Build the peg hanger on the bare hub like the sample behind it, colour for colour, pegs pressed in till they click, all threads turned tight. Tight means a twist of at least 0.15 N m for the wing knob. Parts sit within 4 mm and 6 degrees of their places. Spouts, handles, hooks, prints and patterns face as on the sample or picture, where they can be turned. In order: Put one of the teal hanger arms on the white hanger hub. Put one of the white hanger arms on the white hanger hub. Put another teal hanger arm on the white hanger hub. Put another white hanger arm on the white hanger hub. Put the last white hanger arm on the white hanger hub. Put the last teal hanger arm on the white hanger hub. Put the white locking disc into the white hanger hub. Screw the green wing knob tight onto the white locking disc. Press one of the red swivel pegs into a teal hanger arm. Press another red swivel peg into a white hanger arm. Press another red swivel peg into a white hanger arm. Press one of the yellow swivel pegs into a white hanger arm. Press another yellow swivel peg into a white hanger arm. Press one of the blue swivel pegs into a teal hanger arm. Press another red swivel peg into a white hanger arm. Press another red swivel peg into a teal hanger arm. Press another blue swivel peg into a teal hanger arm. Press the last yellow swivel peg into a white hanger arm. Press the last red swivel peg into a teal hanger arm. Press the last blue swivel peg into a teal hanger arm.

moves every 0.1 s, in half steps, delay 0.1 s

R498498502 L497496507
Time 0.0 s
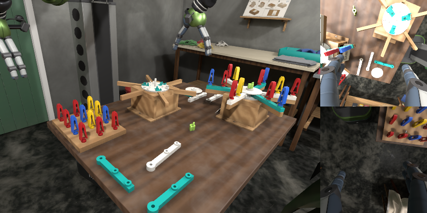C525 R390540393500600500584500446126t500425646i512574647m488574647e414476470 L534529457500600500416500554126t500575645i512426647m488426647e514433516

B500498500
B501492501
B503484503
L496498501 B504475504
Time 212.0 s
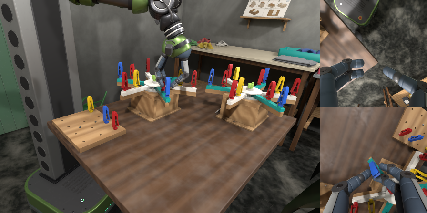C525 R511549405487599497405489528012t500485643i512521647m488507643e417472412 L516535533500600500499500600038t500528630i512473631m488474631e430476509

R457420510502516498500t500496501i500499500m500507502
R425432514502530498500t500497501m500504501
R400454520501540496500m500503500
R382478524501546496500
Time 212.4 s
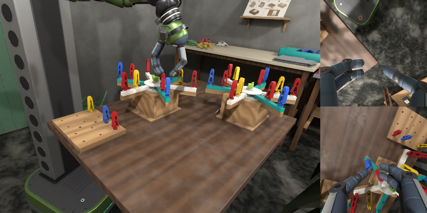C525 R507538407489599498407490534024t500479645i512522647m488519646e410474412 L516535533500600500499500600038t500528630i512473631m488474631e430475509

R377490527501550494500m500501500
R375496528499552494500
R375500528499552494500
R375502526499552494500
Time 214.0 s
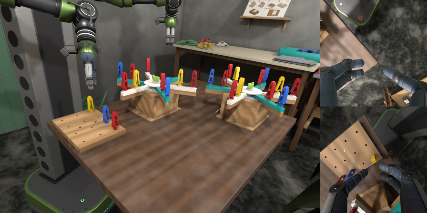C525 R441561421500600500473500596026t500478646i512521647m488521646e367472398 L515535532500600500499500600038t500528630i512473631m488474631e430476509

R496564501500502500500
R498542500
R498522500
hold
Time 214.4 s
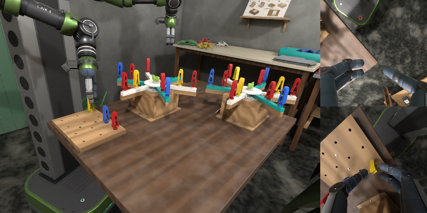C525 R440572421500600500474500597026t500478646i512521647m488521646e371474400 L516535532500600500499500600038t500528630i512473631m488474631e430476509

hold
hold
Rt500505500i500496500m500497500
R498502500i500495500m500496500
Rt500505500i500495500m500496500
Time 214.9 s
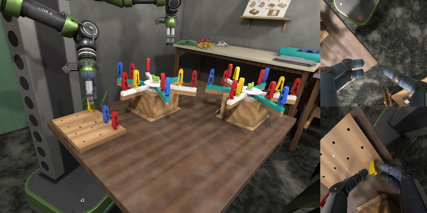C525 R440574421500600500474500597024t500479646i512521647m488520646e372474401 L515535532500600500499500600038t500528630i512473631m488474631e430476509

Rt500505500i500495500m500496500
Rt500505500i500495500m500496500
Rt500505500i500495500m500496500
Rt500505500i500495500m500496500
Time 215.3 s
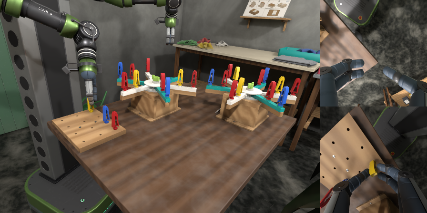C525 R440574421500600500474500597012t500486646i512515647m488515646e372474401 L516535532500600500499500600038t500528630i512473631m488474631e430476509

R500496500t500501500i500499500m500496500
R500482500m500496500
R500464500i500500499m500496500
R505432505500496500500m500495500
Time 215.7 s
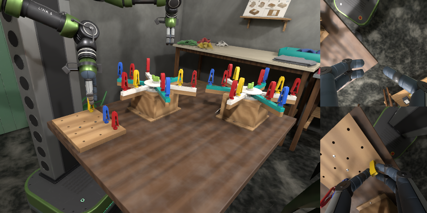C525 R440573421500600500474500597008t500488646i512514647m488511646e372474401 L516535532500600500499500600038t500528630i512473631m488474631e430476509

R510406510500492500500m500495500
R523386521500486502500t500502499m500501500
R537376531502478502500t500506498i500496499m500499499
R553378544502470502500t500509496i500492497m500496497
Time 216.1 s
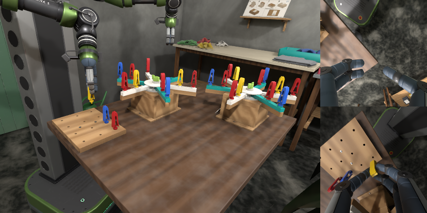C525 R442561423500600500471500596006t500488646i512514647m488506646e368473398 L515535532500600500499500600038t500528630i512473631m488474631e430476509

R565384553503464503500t500511495i500490496m500493497
R575396563501458504500t500509496m500495498
R585406571501454504500i500489496
R588416575501450504500t500507497
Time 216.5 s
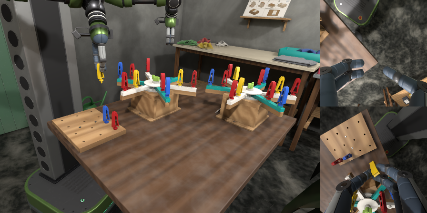C525 R451543430498600502455498589000t500492644i512514647m488503644e372474400 L515535532500600500499500600038t500528630i512473631m488474631e430476509

R590424574503450503500i500488495
R590428574503450503500
R591430576503450503500
R591432576501450504500
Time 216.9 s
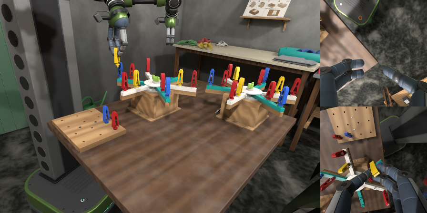C525 R465531442496600502433496574000t500492644i512514647m488502644e383476407 L516535533500600500499500600038t500528630i512473631m488474631e430476509

R591432576501448504500
R593432576501448504500
R590434574500450502500
R585452569500454502500
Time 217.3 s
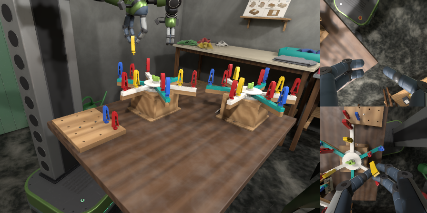C525 R480520454493600501416493553000t500492644i512514647m488502644e397476416 L516535533500600500499500600038t500528630i512473631m488474631e430476509

R575474561500458502500
R553504544500470502500
R530522526
R511524512502492500500
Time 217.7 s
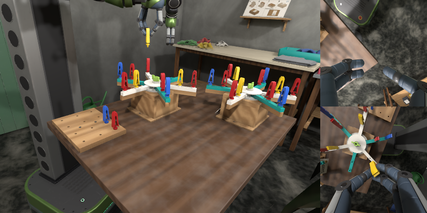C525 R492515463491600498406492533000t500492644i512514647m488502644e409473424 L516535533500600500499500600038t500528630i512473631m488474631e430475509

R503516503502496500500
hold
hold
hold
